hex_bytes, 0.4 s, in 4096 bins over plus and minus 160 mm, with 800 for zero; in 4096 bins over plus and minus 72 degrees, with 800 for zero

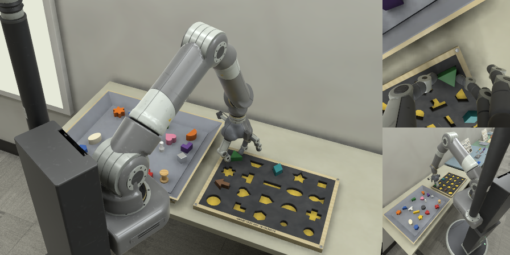R 191 1197 1300, 3 100 2, 80 -4 60, 43, tips 0 -34 176, 30 100 174, 0 33 178, -30 100 173. Base. Camera 2042, 1 64 77, 100 -2 0

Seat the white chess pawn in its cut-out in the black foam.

85E7B2678800800800BE680084E7FF8009347268007B6801800934729800800800
